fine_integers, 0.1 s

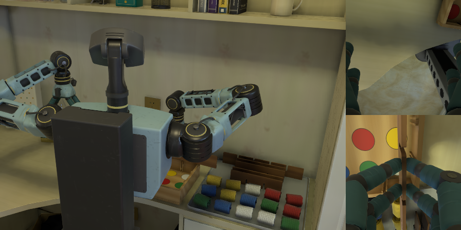R 449 -88 144, 12 0 -99, 98 -15 12, 0, tips 19 -7 129, 19 7 130, -19 7 130, -19 -7 130. L 311 342 289, 0 0 -100, 0 -100 0, 112, tips 19 66 131, 19 -66 131, -19 -66 131, -19 66 131. Base. Camera -824 -389 808, 90 23 -37, 26 -97 3
44858,-8816,14385,23147,19948,1396,0,1859,-682,12934,1857,744,13025,-1857,738,13029,-1857,-694,12991,31063,34162,28934,-31410,-6,30,11170,1855,6610,13104,1857,-6608,13104,-1857,-6608,13104,-1857,6613,13102,0,0,0

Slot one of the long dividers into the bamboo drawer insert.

43463,-1855,14477,23303,20030,1391,0,1858,1522,11626,1857,-2805,10251,-1857,-2906,10217,-1857,2713,10388,31056,34191,28914,-31419,-7,14,11170,1855,6610,13104,1857,-6608,13104,-1857,-6608,13104,-1857,6613,13102,-20,-1,-1
